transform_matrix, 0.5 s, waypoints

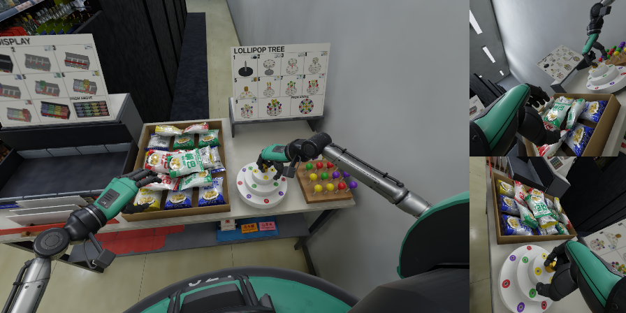R 428 -207 121, 0 1 -100, 77 64 0, 24, tips 15 14 124, 18 64 123, 7 44 74, -10 41 67, -21 39 59. L 384 164 188, 44 -36 -82, -62 54 -57, 64, tips 15 -7 124, 21 -86 125, 4 -86 125, -12 -87 121, -27 -89 109. Base. Camera 72 -12 676, 62 -13 -77, -21 -98 0
right matrix: -0.638 0.770 -0.004 0.428 0.770 0.638 0.010 -0.207 0.011 0.003 -1.000 0.121; gripper: 0.024; thumb: 0.015 0.014 0.124; index: 0.018 0.064 0.123; middle: 0.007 0.044 0.074; ring: -0.010 0.041 0.067; little: -0.021 0.039 0.059
left matrix: -0.650 -0.621 0.438 0.384 -0.760 0.539 -0.364 0.164 -0.010 -0.569 -0.822 0.188; gripper: 0.064; thumb: 0.015 -0.007 0.124; index: 0.021 -0.086 0.125; middle: 0.004 -0.086 0.125; ring: -0.012 -0.087 0.121; little: -0.027 -0.089 0.109
base: 0.000 0.000 0.000

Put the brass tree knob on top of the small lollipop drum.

right matrix: -0.701 0.713 0.003 0.422 0.713 0.701 0.001 -0.235 -0.001 0.003 -1.000 0.119; gripper: 0.040; thumb: 0.016 0.015 0.124; index: 0.013 0.095 0.124; ring: -0.010 0.040 0.066
left matrix: -0.650 -0.623 0.435 0.387 -0.760 0.541 -0.362 0.161 -0.010 -0.565 -0.825 0.187; gripper: 0.063; thumb: 0.016 -0.008 0.124; index: 0.021 -0.087 0.125; middle: 0.003 -0.086 0.125
base: 0.001 0.000 0.000
